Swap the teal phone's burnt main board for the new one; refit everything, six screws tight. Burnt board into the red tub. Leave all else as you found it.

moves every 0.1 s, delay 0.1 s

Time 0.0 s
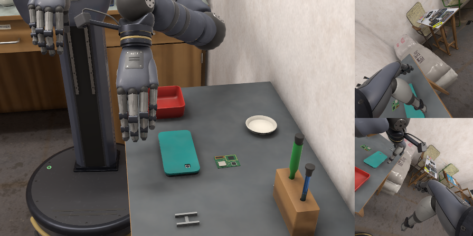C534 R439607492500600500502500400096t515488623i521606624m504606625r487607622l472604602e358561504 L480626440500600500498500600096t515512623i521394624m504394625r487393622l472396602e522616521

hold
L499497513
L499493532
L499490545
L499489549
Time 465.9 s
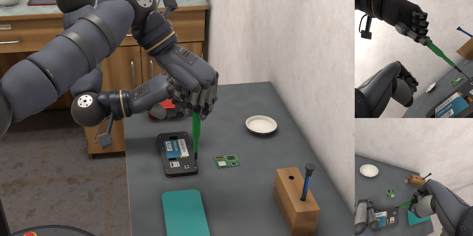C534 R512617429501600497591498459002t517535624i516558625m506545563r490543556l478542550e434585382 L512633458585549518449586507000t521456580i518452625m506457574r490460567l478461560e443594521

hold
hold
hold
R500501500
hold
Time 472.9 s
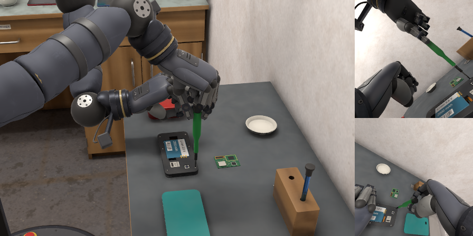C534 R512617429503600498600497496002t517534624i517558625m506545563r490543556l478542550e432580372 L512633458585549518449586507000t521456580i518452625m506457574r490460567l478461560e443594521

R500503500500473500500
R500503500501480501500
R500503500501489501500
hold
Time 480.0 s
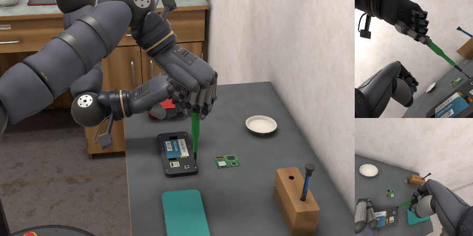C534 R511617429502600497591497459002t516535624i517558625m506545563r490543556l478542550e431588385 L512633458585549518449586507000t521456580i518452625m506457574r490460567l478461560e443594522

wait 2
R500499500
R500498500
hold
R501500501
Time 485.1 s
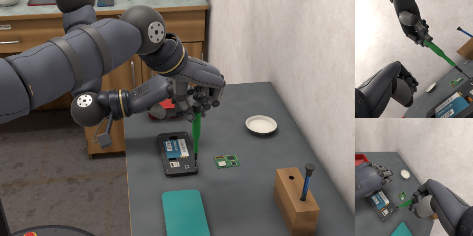C534 R512617429504600500579497561002t516535624i517559625m506545563r490543556l478542550e433568360 L512633458585549518449586507000t521456580i518452625m506457574r490460567l478461560e443594522

R501503499500467500500
R501503500500473501500
R501503500501480501500
R500503500501489500500
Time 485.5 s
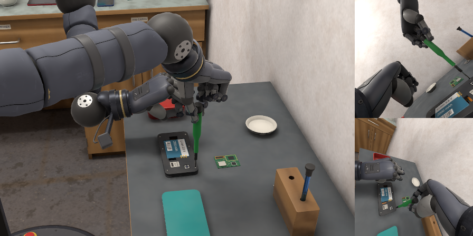C534 R513617429503600502550497586002t516535624i517559625m506545563r490543556l478542550e439562358 L512633458585549518449586507000t521456580i518452625m506457574r490460567l478461560e443594522

R499503499500496500500
Rt504526489
hold
R500503500500499500500
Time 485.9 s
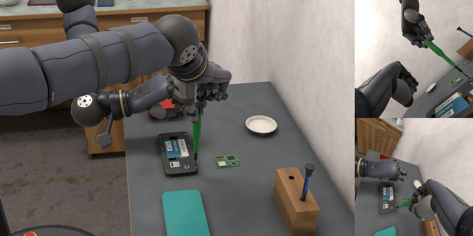C534 R512617429503600502547497588002t516535624i517559625m506545563r490543556l478542550e439562358 L512633458585549518449586507000t521456580i518452625m506457574r490460567l478461560e443594522

R500503500500493500500
R500504500499485500500
R500504501499476501500
R500504501500470501500
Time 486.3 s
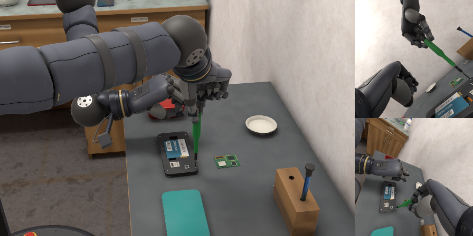C534 R512617429503600502534497594002t517535624i517559625m506545563r490543556l478542550e440562359 L512633458585549518449586507000t521456580i518452625m506457574r490460567l478461560e443594522

R501504500500467500500
R500504500500467500500
R500503501500472501500
R500503501500480501500
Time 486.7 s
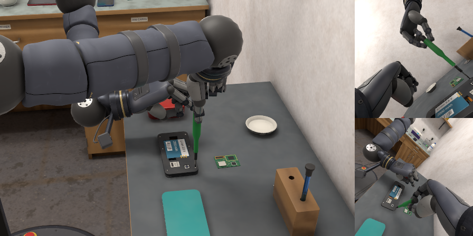C534 R512617430502600504484497599002t517535624i517559625m506545563r490543556l478542550e451562367 L512633458585549518449586507000t521456580i518452625m506457574r490460567l478461560e443594522

R500503500499489500500
hold
R499503499500499500500
hold
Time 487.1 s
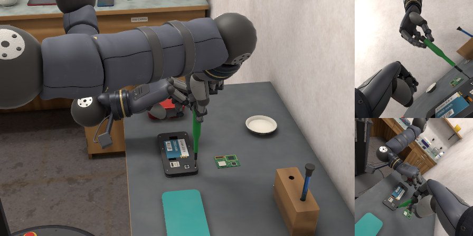C534 R512617430501600503475497597002t517535624i517559625m506545563r490543556l478542550e453561369 L512633458585549518449586507000t521456580i518452625m506457574r490460567l478461560e443594522

hold
R501504500499493500500
R501504500499485500500
R500504500500476500500
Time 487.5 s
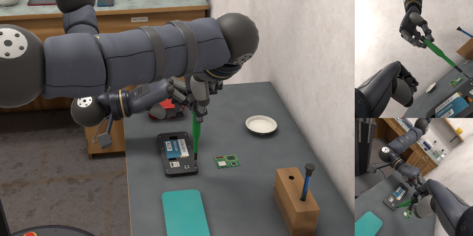C534 R512617430501600503468497595002t517535624i517559625m506545563r490543556l478542550e454561369 L512633458585549518449586507000t521456580i518452625m506457574r490460567l478461560e443594522

R500504500500469500500
R500504500499466500500e525491524
R500503501499467501500
R500503500500473501500
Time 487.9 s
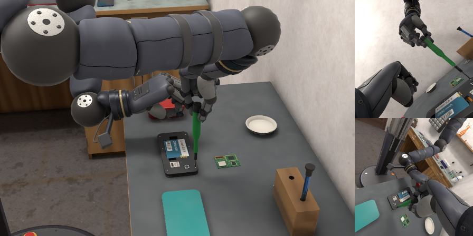C534 R512617430500600503431497572002t517535624i517559625m506545563r490543556l478542550e463559377 L512633458585549518449586507000t521456580i518452625m506457574r490460567l478461560e443594522

R500503500500480500500
R499503500499489500500
hold
R500503499
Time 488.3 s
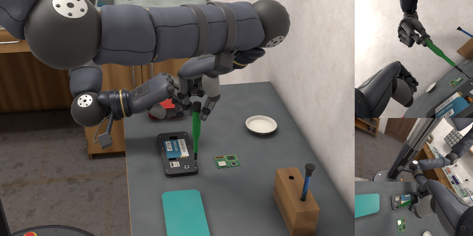C534 R512617430499600503415497553002t517535624i517559625m506545563r490543556l478542550e468557384 L512633458585549518449586507000t521456580i518452625m506457574r490460567l478461560e443594522

hold
R500504500500499500500
R500504500500493500500
R500503500500485500500
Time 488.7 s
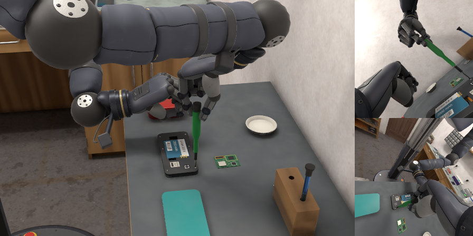C534 R512617430499600503415497552002t517535624i517559625m506545563r490543556l478542550e468557384 L512633458585549518449586507000t521456580i518452625m506457574r490460567l478461560e443594522

R500504500500477500500
R500504501500470500500
R499503500499466500500e515485518
R499503500499467500500e516478514
